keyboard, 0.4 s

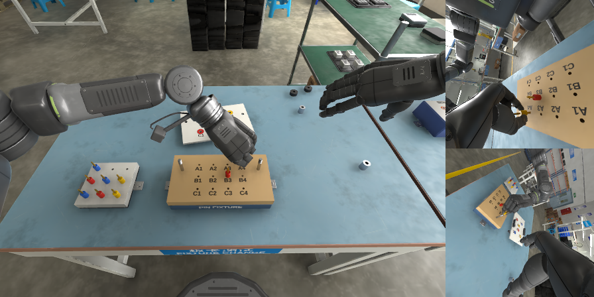R 269 277 308, 7 91 41, -99 0 16, 96, tips 15 -12 123, 21 106 124, 4 106 125, -13 107 122, -28 104 102. L 46 404 286, 37 89 26, -58 0 81, 1, tips 15 -35 124, 16 -57 126, 7 -45 63, -10 -43 56, -22 -42 51. Base. Head 0 44. Camera 1281, 0 79 62, 100 0 0

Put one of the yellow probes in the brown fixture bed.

L> f3 x1 thumb 0 -1 -1 index 1 2 -1
